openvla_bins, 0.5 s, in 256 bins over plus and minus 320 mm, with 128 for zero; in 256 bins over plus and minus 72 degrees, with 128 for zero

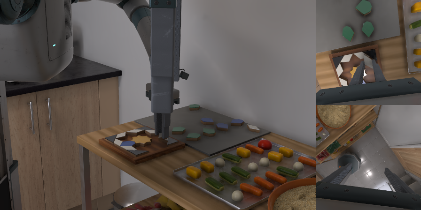R 12 -25 570, -1 95 32, -10 31 -94, 128. L 13 96 1523, -1 95 32, 59 27 -76, 29. Base. Camera 1487, 1 -95 -32

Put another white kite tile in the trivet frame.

128 128 128 128 128 128 255 128 131 122 128 125 126 52 128 128 128
